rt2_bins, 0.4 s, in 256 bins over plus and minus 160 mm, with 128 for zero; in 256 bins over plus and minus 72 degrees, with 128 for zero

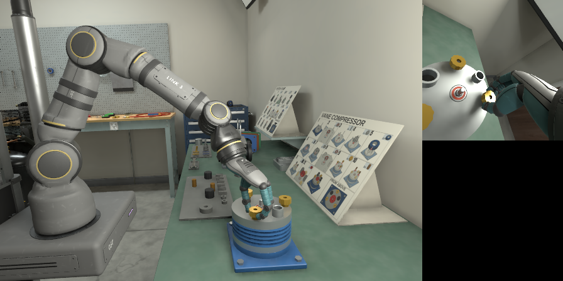R 503 -84 117, -1 2 -100, 62 -78 -2, 19, tips 12 24 104, 21 56 105, 6 56 105. Base. Camera 407 -560 368, 2 98 -20, 100 -3 -4

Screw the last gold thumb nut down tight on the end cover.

0 128 128 128 128 128 37 241 129 128 128 128 128 128 128 128 128 128 128 128
